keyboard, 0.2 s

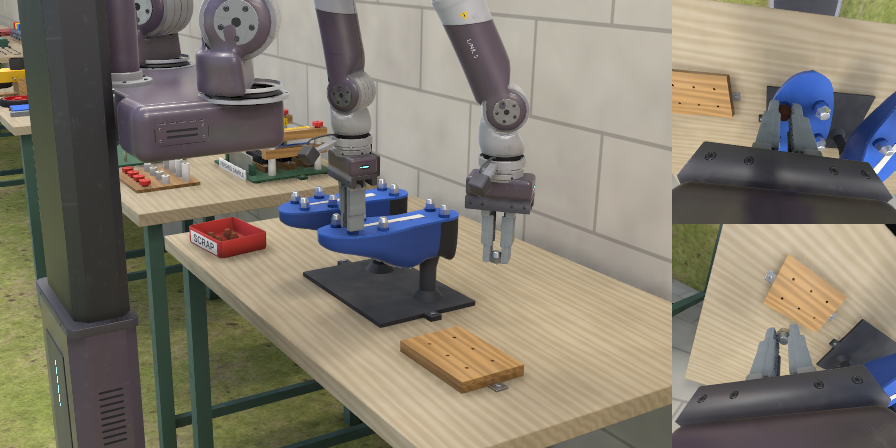R 240 442 1268, 0 100 4, -94 -1 33, 16. L 26 450 1456, 1 100 2, -41 -1 91, 16. Base. Camera 641, 0 30 95, 100 1 0

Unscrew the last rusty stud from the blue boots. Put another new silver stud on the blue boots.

R> r21 k1 q15 l1 x4 L> q24 x16
